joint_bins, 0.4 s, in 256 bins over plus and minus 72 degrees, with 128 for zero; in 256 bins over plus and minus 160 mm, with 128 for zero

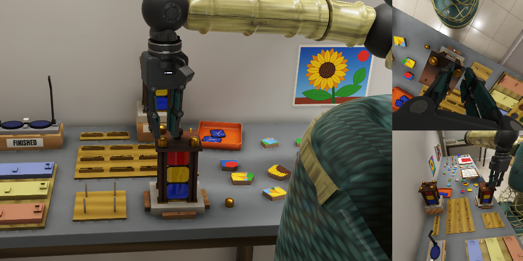R joints 106 4 98 101 107 95 -89, 525 259 997, -1 0 -100, -14 99 1, 25. Torso joints 482. Base. Camera -481 383 1426, 90 -17 -40, -17 -98 3

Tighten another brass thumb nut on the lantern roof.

123 127 133 128 124 134 51 56 128 128 128 128
